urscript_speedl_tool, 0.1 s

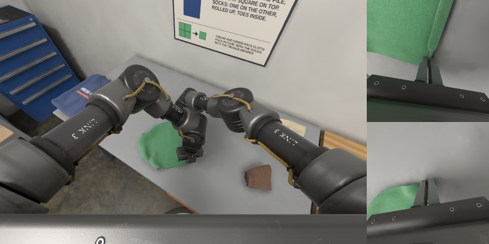R -29 722 531, -15 92 36, 97 7 23, 4. L 21 725 286, -7 100 -2, 97 8 23, 5. Base. Head 0 54. Camera 1560, 0 81 58, 100 0 0

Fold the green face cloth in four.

speedl(in_tool([-0.004, -0.006, 0.009, 0.00, 0.00, 0.00]), a=5) # right
rq_move(238) # right
speedl(in_tool([0.000, 0.004, -0.012, 0.00, 0.00, 0.00]), a=5) # left
rq_move(239) # left
set_base([0.000, 0.000, 0.00])
set_head([0.00, 0.00])
